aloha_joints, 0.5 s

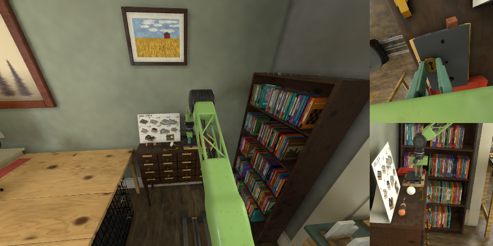R joints 10 51 81 0 48 -88, 982 -166 54, -1 0 -100, 98 -22 -1, 21. Torso joints 632. Camera 28 168 744, 86 -26 -43, -29 -96 0
[0.179, 0.890, 1.413, 0.002, 0.845, -1.534, 0.21, 0.632]

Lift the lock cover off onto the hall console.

[0.184, 0.963, 1.197, 0.000, 0.984, -1.538, 0.00, 0.632]
